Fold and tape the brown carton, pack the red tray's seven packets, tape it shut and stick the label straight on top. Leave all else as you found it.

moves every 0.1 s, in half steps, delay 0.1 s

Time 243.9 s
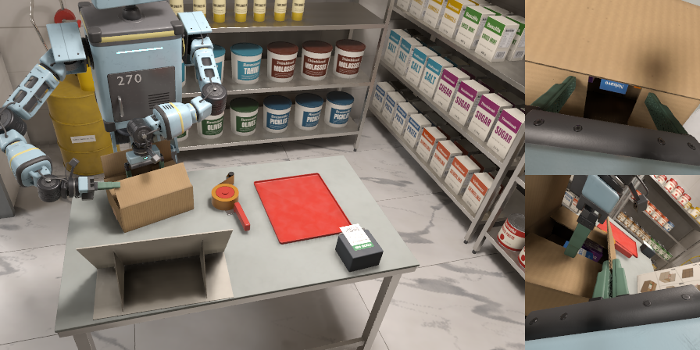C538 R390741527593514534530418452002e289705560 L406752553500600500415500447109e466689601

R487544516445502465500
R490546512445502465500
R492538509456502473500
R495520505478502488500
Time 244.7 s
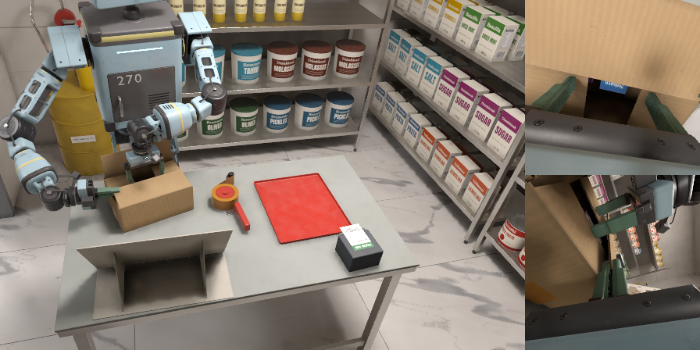C538 R388749530595504530508401489002e291715567 L406749553499600501415500448109e467687601

L492386521501524525500e548458505
R498504502502502500500 L489390535503540537486
R498488498522502512500 L488410541500550545500
R501468492546502527513 L488436543493552550491
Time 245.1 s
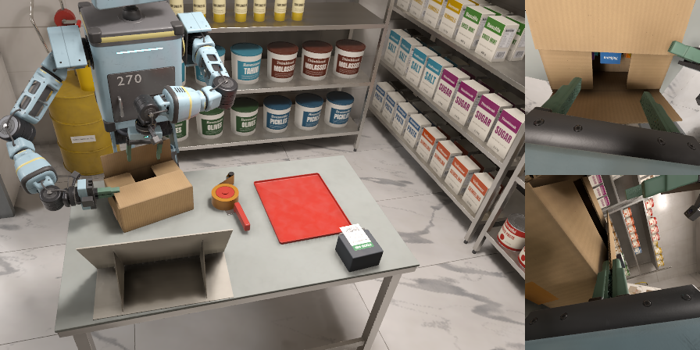C538 R388748530595506530511402482002e289713566 L404726559476597504407478471093e478682604

R505460487557502535500 L490462543486548552500
R506460481558500535517 L494478544480546551491
R505462474557500535500 L500488543472542550500
R496466465553500532500 L505492540466538549490
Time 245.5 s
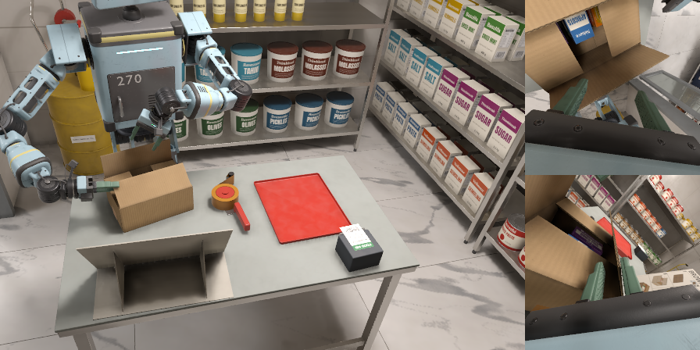C538 R390739526592517534535424444025e288703559 L403720569443582504418443509075e490693616

R463480457535500521500 L511494537459532547500
R438492452515500509500 L518496536451526544489
R451500468 L524494535444520536500
L530494534439516531490
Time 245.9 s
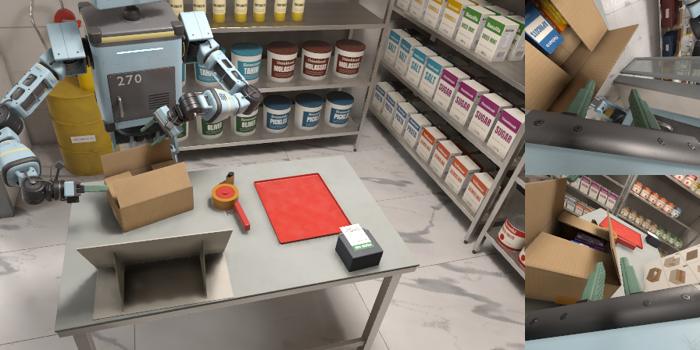C538 R380736517591521537541438433025e289699556 L407718577420559493445431547054e500706636

R500500500500498500500 L540494534434510524500e535532616
R502500500 L547496533432504518496e532522622
L551496532431498509500
L555504533431494501500
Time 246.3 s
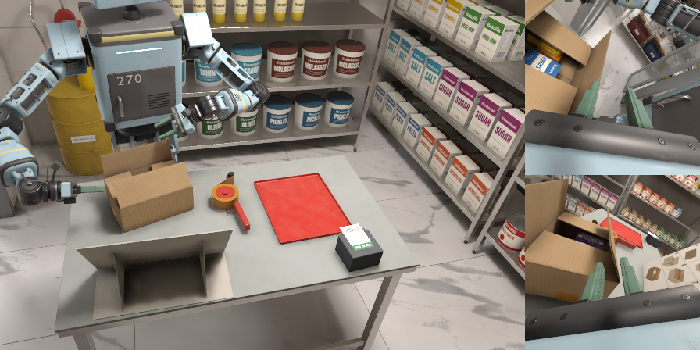C538 R380736517590521538542438433025e289699555 L417717584412538471455457578040e507711663

L555532533434492492500
L550562528441492487500
L526568513456492488500
L498558498469494490496
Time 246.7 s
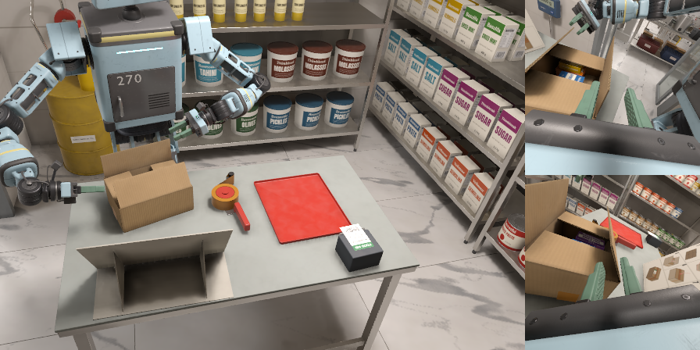C538 R380736517590521538542438433025e289699555 L426726589417527451448496586040e506713685

L467534480485496493500
L451512468496500497462
L464502477
L487502492
